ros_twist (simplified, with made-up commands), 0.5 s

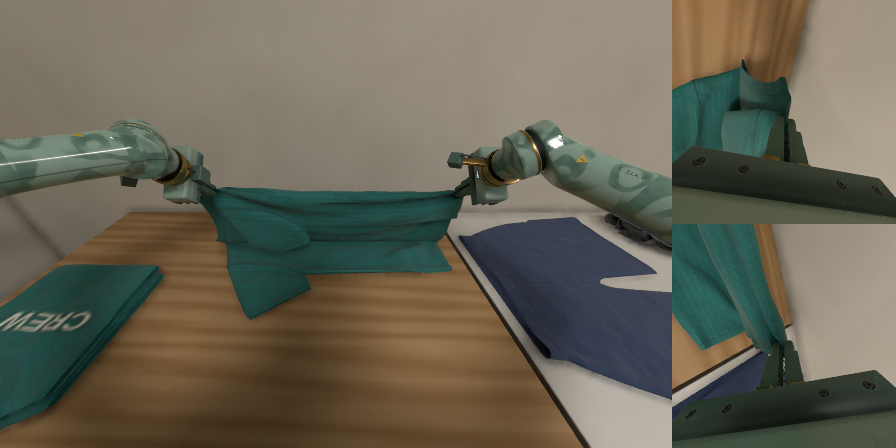R 726 -314 220, 72 1 -70, 70 -1 72, 4. L 726 315 223, 72 -1 -69, 69 1 72, 4. Base. Head 0 34. Camera 206 0 476, 83 0 -56, 0 -100 0

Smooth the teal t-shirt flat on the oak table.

right_twist: {linear: {x: -0.057, y: -0.001, z: -0.054}, angular: {x: 0.00, y: 0.00, z: 0.00}}
right_gripper: {position: 0.005}
left_twist: {linear: {x: -0.057, y: 0.001, z: -0.054}, angular: {x: 0.00, y: 0.00, z: 0.00}}
left_gripper: {position: 0.000}
cmd_vel: {linear: {x: 0.000, y: 0.000}, angular: {z: 0.000}}
head: {pan: 0.00, tilt: 0.00}
